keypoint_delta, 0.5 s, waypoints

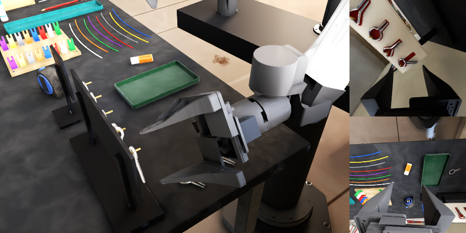R -81 287 795, -18 98 -11, 42 -2 -91, 75. L -42 331 304, -84 0 -54, 31 82 -48, 75. Camera 453, -4 65 76, 100 5 0

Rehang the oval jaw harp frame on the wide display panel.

R500500500 L499499498497498503498501508
